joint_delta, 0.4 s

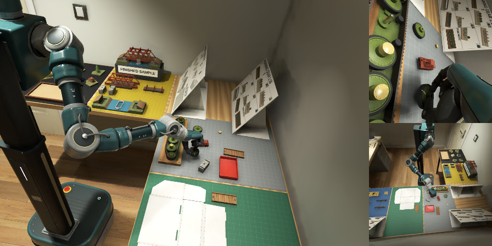R joints -52 26 54 99 40 -37 -16, 130 -662 37, -13 -39 -91, 90 -43 5, 5, tips 18 33 106, 18 59 108, 7 45 63, -10 43 56, -22 42 51. Torso joints 771. Base. Camera -644 -726 826, 76 12 -63, 23 -97 9

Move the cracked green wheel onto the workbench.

R533486487458510526447498t499500499i501496498m500500502r500499502l500499502 B500500500
